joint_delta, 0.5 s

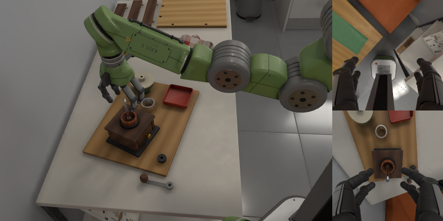R joints 49 20 70 24 118 150 -44, 423 -592 195, 0 0 -100, -39 92 0, 60, tips 19 -38 146, 18 38 147, -18 38 147, -18 -38 147. L joints -30 9 75 25 127 139 -113, 512 -57 147, 0 0 -100, 0 -100 0, 126, tips 18 74 147, 18 -74 147, -18 -74 147, -18 74 147. Torso joints 757. Base. Camera 644 -6 832, -35 -56 -76, -80 59 -7

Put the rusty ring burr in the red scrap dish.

R500465383605580397581499t500501500i500499500m500499500r500501500 L500499501500500500500500
